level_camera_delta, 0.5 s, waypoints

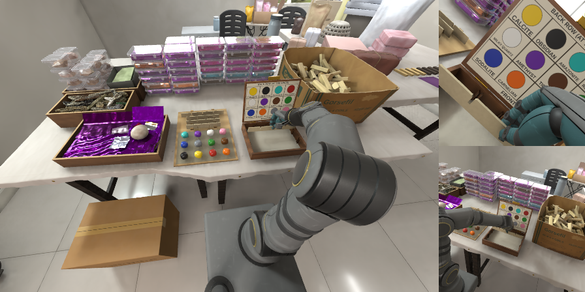R 242 458 479, -9 99 12, -10 -13 99, 0, tips 12 36 104, 20 44 105, 5 45 104. Base. Camera 525, 0 78 63, 100 0 0

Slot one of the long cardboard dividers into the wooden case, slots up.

R499507501499500498500t505536476i495480488m499481487
